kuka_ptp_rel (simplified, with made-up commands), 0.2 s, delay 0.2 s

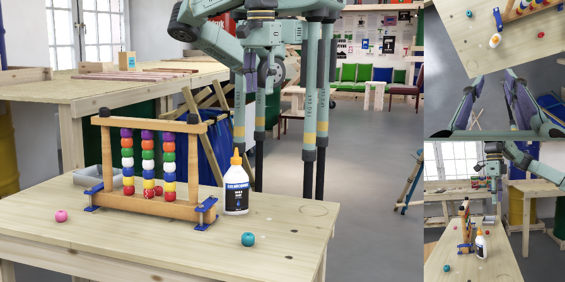R joints 34 115 -76 90 -64 102 78, 700 147 297, -1 0 -100, -26 -97 0, 41. Torso joints 611. Camera 1732 501 414, -88 -41 -23, -42 91 0

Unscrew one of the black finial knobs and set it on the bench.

PTP_REL {A1 -2.30, A2 1.20, A3 -4.83, A4 -8.98, A5 0.32, A6 -0.21, A7 14.27}
